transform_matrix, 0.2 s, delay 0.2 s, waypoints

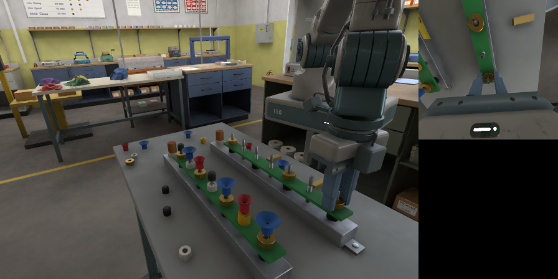R 524 298 70, 0 0 -100, -96 29 0, 25. Base. Camera 887 411 326, -58 -71 -40, -77 64 -4
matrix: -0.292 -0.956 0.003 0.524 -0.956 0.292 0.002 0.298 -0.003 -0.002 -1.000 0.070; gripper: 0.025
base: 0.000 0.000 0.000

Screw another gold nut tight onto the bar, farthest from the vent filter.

matrix: -0.962 -0.271 -0.002 0.525 -0.271 0.962 -0.008 0.295 0.004 -0.007 -1.000 0.069; gripper: 0.019
base: 0.000 0.000 -0.001
